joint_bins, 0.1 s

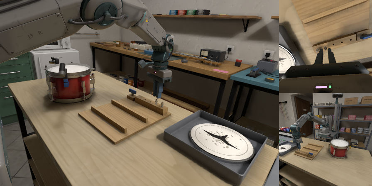R joints 18 62 39 62 -38 67 26, 724 1 90, 0 -1 -100, 12 99 -1, 16. Torso joints 571. Base. Camera 198 -491 381, 60 70 -37, 77 -63 6

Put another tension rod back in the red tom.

128 129 127 129 128 126 130 36 128 128 128 128
